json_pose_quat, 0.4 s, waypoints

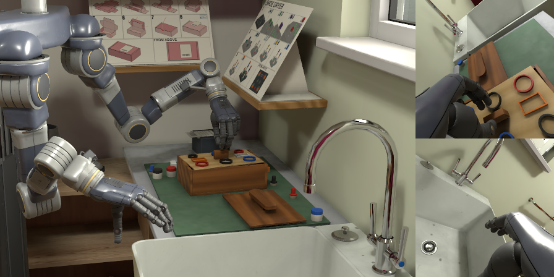R 384 -327 991, 34 -1 -94, 94 1 34, 96, tips 15 -12 123, 21 106 124, 4 106 125, -13 107 122, -28 104 102. L 450 394 985, 0 0 -100, -56 83 0, 24, tips 15 -28 124, 24 -67 125, 6 -67 125, -10 -40 66, -21 -39 60. Base. Camera 721 -1601 1557, -15 95 -27, 99 16 1
{"right": {"position": [0.384, -0.327, 0.991], "rotation": [0.126, 0.694, 0.699, 0.121], "gripper": 0.096, "thumb": [0.015, -0.012, 0.123], "index": [0.021, 0.106, 0.124], "middle": [0.004, 0.106, 0.125], "ring": [-0.013, 0.107, 0.122], "little": [-0.028, 0.104, 0.102]}, "left": {"position": [0.450, 0.394, 0.985], "rotation": [0.000, -0.296, 0.955, 0.001], "gripper": 0.024, "thumb": [0.015, -0.028, 0.124], "index": [0.024, -0.067, 0.125], "middle": [0.006, -0.067, 0.125], "ring": [-0.010, -0.040, 0.066], "little": [-0.021, -0.039, 0.060]}, "base": [0.000, 0.000, 0.000]}

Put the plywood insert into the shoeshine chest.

{"left": {"position": [0.449, 0.395, 0.982], "rotation": [0.000, -0.258, 0.966, 0.001], "thumb": [0.015, -0.027, 0.124], "index": [0.023, -0.067, 0.125], "ring": [-0.010, -0.041, 0.066]}}
